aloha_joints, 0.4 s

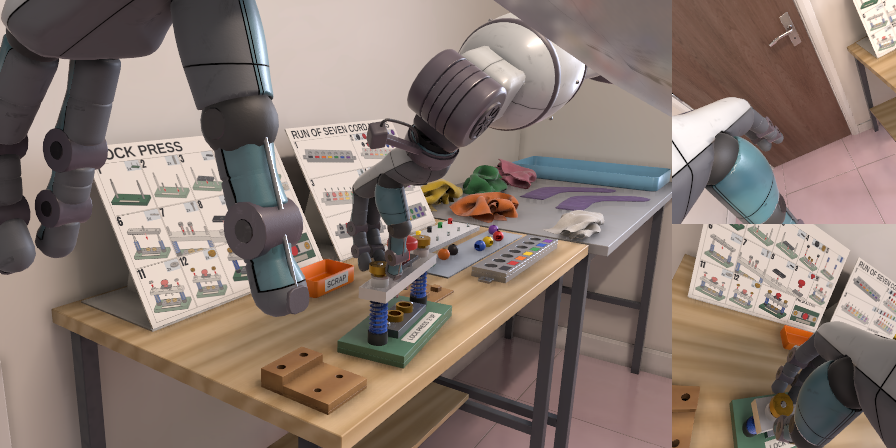R joints 149 36 -107 119 70 -95 117, 712 -105 138, 1 -1 -100, 80 -60 1, 22, tips 15 35 153, 34 78 155, 9 77 154. L joints 132 85 -62 123 86 -88 37, 598 428 306, 0 0 -100, -100 0 0, 119, tips 22 14 152, 30 -130 154, 6 -130 154. Torso joints 268. Base. Camera 396 625 387, 45 -86 -24, -88 -47 2
[2.304, 1.485, -1.090, 2.139, 1.494, -1.536, 0.644, 1.00, 0.022, 0.014, 0.152, 0.030, -0.130, 0.154, 0.006, -0.130, 0.154, 2.600, 0.637, -1.874, 2.071, 1.224, -1.665, 2.037, 0.19, 0.015, 0.035, 0.153, 0.034, 0.078, 0.155, 0.009, 0.077, 0.154, 0.268, 0.000, 0.000, 0.000]

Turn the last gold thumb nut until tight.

[2.303, 1.486, -1.090, 2.141, 1.494, -1.536, 0.646, 1.00, 0.022, 0.014, 0.152, 0.030, -0.130, 0.154, 0.006, -0.130, 0.154, 2.641, 0.666, -1.847, 2.084, 1.249, -1.649, 1.946, 0.26, 0.018, 0.031, 0.153, 0.034, 0.084, 0.155, 0.009, 0.084, 0.154, 0.269, 0.000, 0.000, 0.000]
